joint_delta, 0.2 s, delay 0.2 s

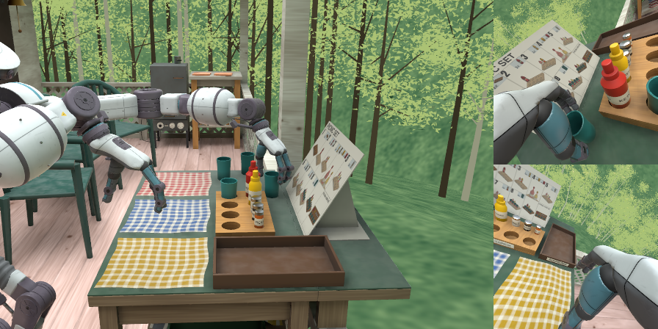R joints 122 48 -69 125 63 -96 70, 683 -119 198, 0 0 -100, 100 0 0, 119, tips 21 -14 152, 30 130 154, 6 130 155. L joints 124 60 -86 72 97 -57 -16, 902 482 79, -1 2 -100, -90 43 1, 77, tips 22 -9 153, 34 -107 155, 9 -107 155. Torso joints 288. Base. Camera 1215 -1056 633, -24 92 -31, 97 26 1

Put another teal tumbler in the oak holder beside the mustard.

L500500500500500500500474t500485500i500515500m500514500
